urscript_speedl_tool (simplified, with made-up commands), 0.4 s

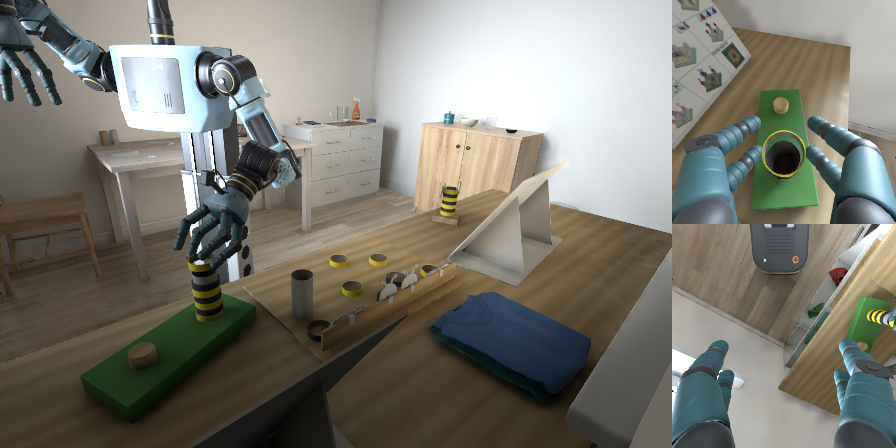R -598 53 713, 0 100 0, 95 0 -32, 112, tips 19 -66 131, 19 66 131, -19 66 131, -19 -66 131. L -241 303 570, -40 62 -67, -86 0 52, 48, tips 19 32 131, 19 -32 131, -19 -32 131, -19 32 131. Base. Camera 478, 1 39 92, 100 -3 0

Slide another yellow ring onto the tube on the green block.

right: speedl(in_tool([0.000, 0.000, 0.000, 0.00, 0.00, 0.00]), a=5)
right: rq_move(0)
right: set_thumb([0.000, 0.000, 0.000])
right: set_index([0.000, 0.000, 0.000])
right: set_middle([0.000, 0.000, 0.000])
right: set_ring([0.000, 0.000, 0.000])
left: speedl(in_tool([-0.007, -0.001, 0.006, 0.00, 0.00, 0.00]), a=5)
left: rq_move(146)
left: set_thumb([0.000, 0.000, 0.000])
left: set_index([0.000, 0.000, 0.000])
left: set_middle([0.000, 0.000, 0.000])
left: set_ring([0.000, 0.000, 0.000])
set_base([0.000, 0.000, 0.000])
